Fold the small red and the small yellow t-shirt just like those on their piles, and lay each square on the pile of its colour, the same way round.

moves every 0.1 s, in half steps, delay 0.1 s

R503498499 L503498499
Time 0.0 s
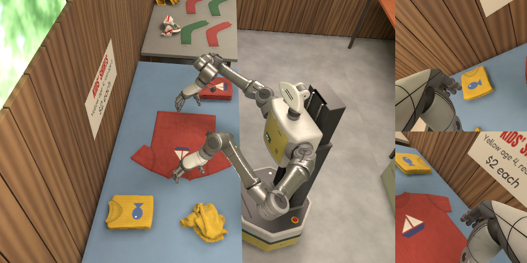C548 R507841604500600500404500471103t509490633i525612635m507613635r489613631e542828688 L509825482500600500596500529104t509510633i525388635m507387635r489387631e596816439

hold
R507502493497500498500
R511506483491498492500e498504499
R517510473487496487500e497506498
R525514464481496481500e496506495
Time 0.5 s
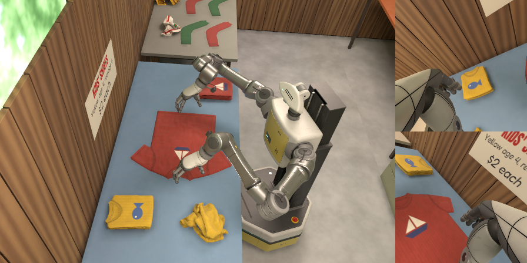C548 R509842601504600496405503470103t509490633i525612635m507613635r489613631e541829688 L509825482500600500596500529104t509510633i525388635m507387635r489387631e596816439

R535516453477496473500e495510497
R540514445469498466500e496508495
R547510437465502459500e495512497
R552502433461506449500e493514496
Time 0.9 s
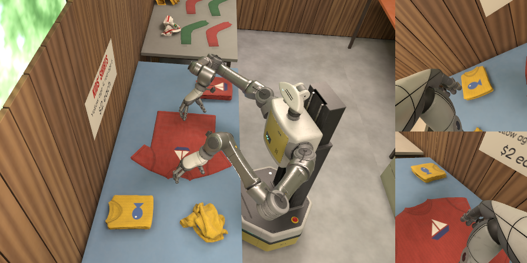C548 R517845589526594477408517466103t509490633i525612635m507613635r489613631e540830687 L509825482500600500596500529104t509510633i525388635m506387635r489387631e596816439

R551492431457510442500e495516497
R545478429453516432500e495520497
R534464429452522422500e495518497
R517450433452528415500e497514498
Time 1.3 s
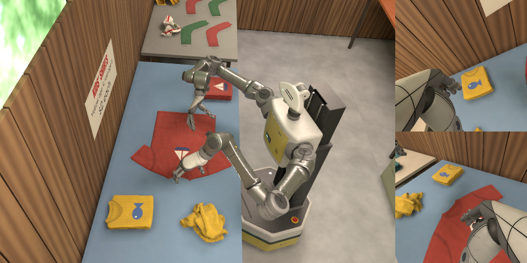C548 R529841573560561448420547464103t509490633i525612635m507613635r489613631e539833686 L509825482500600500596500529104t509510633i525388635m507387635r489387631e596816439

R491442440455536407500e497516498
R460440448459544400500e495520497
R424448456462550395500e494518494
R389464469466556390500e496518495
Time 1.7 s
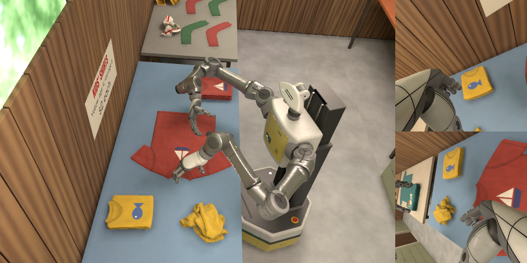C548 R524826559560494420457581461103t509490633i525612635m507613635r489613631e538835685 L509825482500600500596500529104t509510633i525388635m507387635r489387631e596816439

R359484483469562385500e497516493
R346494496471562382500e494512494
R350488504469558378500e491502487
R375472503467550377500e487494482
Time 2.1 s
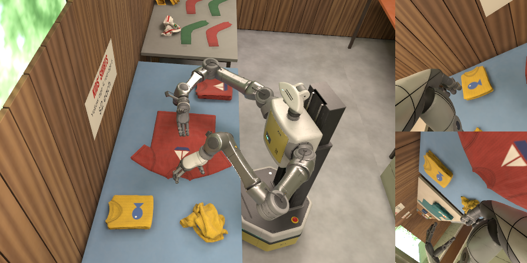C548 R490820555493449414514584448103t509490633i525612635m507613635r489613631e537837684 L509825482500600500596500529104t509510633i525388635m506387635r489387631e596816439

R402462497464542375500e485490476
R424466492462534374500
R446484487465528376500
R464504482468524375500
